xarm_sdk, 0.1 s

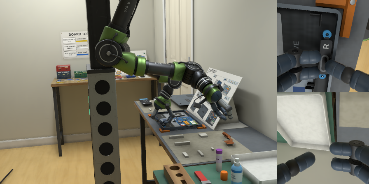R 346 -349 972, 52 -25 -82, 7 97 -25, 18, tips 0 -18 130, 12 17 131, -12 17 131. L 200 119 819, 0 -3 -100, -100 0 0, 5, tips 0 11 129, 12 -11 131, -12 -11 131. Base. Camera -182 -1409 1327, 16 97 -20, 98 -17 -4
right.set_servo_cartesian([345.7, -349.3, 972.4, -163.2, 31.2, -175.2])
right.set_gripper_position(123)
right.move_thumb(0.0, -18.4, 129.8)
right.move_index(11.5, 16.9, 130.6)
right.move_middle(-11.5, 16.9, 130.5)
left.set_servo_cartesian([200.2, 118.7, 818.7, 179.8, -1.7, -90.1])
left.set_gripper_position(32)
left.move_thumb(0.0, 11.2, 128.9)
left.move_index(11.5, -10.7, 130.6)
left.move_middle(-11.5, -10.7, 130.6)
base.move(0.0, 0.0, 0.0)

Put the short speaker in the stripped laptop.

right.set_servo_cartesian([345.7, -349.6, 972.3, -163.2, 31.2, -175.2])
right.move_thumb(0.0, -18.4, 130.5)
right.move_index(11.5, 16.6, 130.5)
right.move_middle(-11.5, 16.6, 130.4)
left.set_servo_cartesian([200.4, 118.3, 818.7, 179.8, -1.7, -90.0])
left.set_gripper_position(36)
left.move_thumb(0.0, 12.1, 128.9)
left.move_index(11.5, -11.7, 130.6)
left.move_middle(-11.5, -11.7, 130.6)
